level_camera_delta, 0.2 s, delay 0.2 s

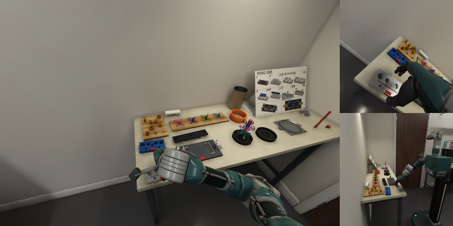R -38 505 272, -1 100 0, -31 0 95, 71, tips 15 6 125, 24 91 126, 6 91 125, -10 40 65, -21 39 59. Base. Head -11 38. Camera 552, 0 62 79, 100 0 0

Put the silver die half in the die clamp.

R499517502500500500497t500502500i500498500m500497500r500501501l501500501 B500500500 E501500
